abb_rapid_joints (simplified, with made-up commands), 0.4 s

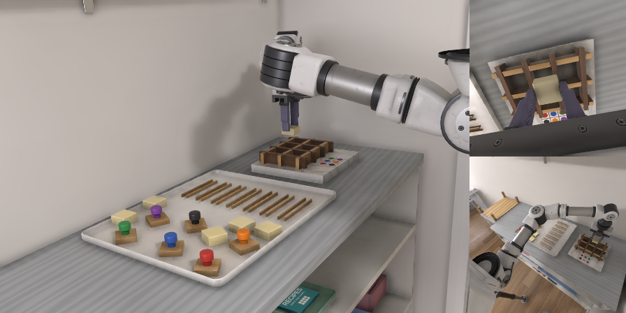R joints -4 103 92 76 77 92 -68, 738 -341 109, 0 0 -100, -7 -100 0, 38. Torso joints 607. Base. Camera 168 886 435, 50 -81 -29, -86 -51 -6
MoveAbsJ [-4.0,102.8,91.9,75.7,77.0,91.6,-67.5], v10, fine, tool0;
g_MoveTo 37.9;
Set_torso [607.0];
Set_base [0.0,0.0,0.0];

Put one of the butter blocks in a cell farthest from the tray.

MoveAbsJ [2.7,100.7,93.6,69.5,78.3,90.2,-67.2], v150, fine, tool0;
g_MoveTo 36.3;
Set_base [-0.1,0.0,0.0];
